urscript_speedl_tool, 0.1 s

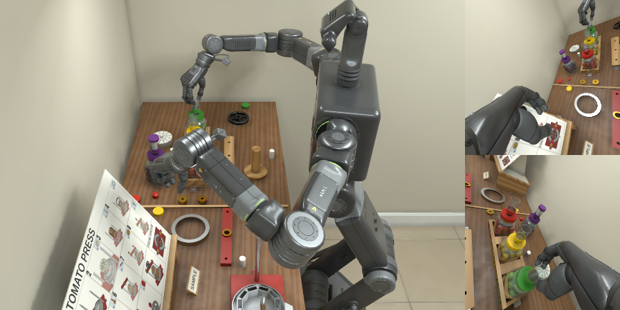R -141 991 1558, -1 100 0, -74 -1 -67, 21, tips 12 27 123, 28 62 124, 10 66 125, -10 43 56, -22 42 51. L -150 857 929, 0 100 0, 72 0 -70, 26, tips 14 -26 124, 24 -67 125, 6 -67 125, -10 -40 66, -22 -39 60. Base. Camera 1191, 0 63 78, 100 0 0

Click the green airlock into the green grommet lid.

speedl(in_tool([0.000, -0.004, 0.021, 0.00, 0.00, 0.00]), a=5) # right
rq_move(246) # right
set_thumb([0.000, 0.000, 0.000]) # right
set_index([0.000, 0.000, 0.000]) # right
set_middle([0.000, 0.000, 0.000]) # right
set_ring([0.000, 0.000, 0.000]) # right
set_little([0.000, 0.000, 0.000]) # right
speedl(in_tool([0.000, 0.000, 0.000, 0.00, 0.00, 0.00]), a=5) # left
rq_move(185) # left
set_thumb([0.000, 0.000, 0.000]) # left
set_index([0.000, 0.000, 0.000]) # left
set_middle([0.000, 0.000, 0.000]) # left
set_ring([0.000, 0.000, 0.000]) # left
set_little([0.000, 0.000, 0.000]) # left
set_base([0.000, 0.000, 0.00])
